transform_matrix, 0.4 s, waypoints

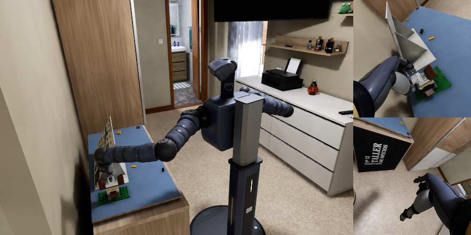R 388 -332 933, 0 0 -100, 86 50 0, 72, tips 15 -12 123, 15 106 124, 6 43 75, -10 40 67, -22 39 60. L 186 665 906, 0 0 -100, -98 20 0, 33, tips 15 -22 125, 24 -70 125, 6 -70 125, -11 -42 56, -22 -42 51. Base. Camera -902 869 1681, 80 -45 -40, -51 -86 -5
right matrix: -0.502 0.865 0.000 0.388 0.865 0.502 0.002 -0.332 0.002 0.001 -1.000 0.933; gripper: 0.072; thumb: 0.015 -0.012 0.123; index: 0.015 0.106 0.124; middle: 0.006 0.043 0.075; ring: -0.010 0.040 0.067; little: -0.022 0.039 0.060
left matrix: -0.199 -0.980 0.001 0.186 -0.980 0.199 0.000 0.665 0.000 -0.001 -1.000 0.906; gripper: 0.033; thumb: 0.015 -0.022 0.125; index: 0.024 -0.070 0.125; middle: 0.006 -0.070 0.125; ring: -0.011 -0.042 0.056; little: -0.022 -0.042 0.051
base: 0.000 0.000 0.000

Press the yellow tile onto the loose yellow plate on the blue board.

right matrix: -0.502 0.865 0.000 0.389 0.865 0.502 0.002 -0.333 0.001 0.001 -1.000 0.933; gripper: 0.071; index: 0.016 0.106 0.124; middle: 0.006 0.043 0.074; little: -0.021 0.039 0.061
left matrix: -0.193 -0.981 -0.001 0.175 -0.981 0.193 0.000 0.626 0.000 0.001 -1.000 0.996; gripper: 0.043; thumb: 0.015 -0.018 0.125; index: 0.024 -0.075 0.125; middle: 0.006 -0.076 0.125; ring: -0.010 -0.040 0.062; little: -0.021 -0.039 0.058
base: 0.000 0.000 -0.001
